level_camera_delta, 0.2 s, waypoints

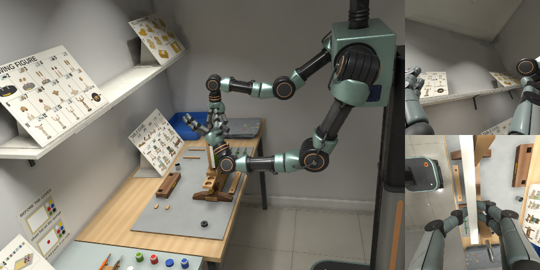R -27 680 1494, -6 100 -2, -95 -5 32, 10, tips 0 -14 146, 12 13 147, -12 13 146. L -78 483 1240, -36 -76 54, 61 24 75, 126, tips 0 93 134, 12 -92 135, -12 -92 135. Base. Camera 992, -6 42 90, 99 15 0

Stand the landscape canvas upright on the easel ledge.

R501502500500500500490t500521490i500480490m500484493 L500500500i500500499m500500500 B500500500
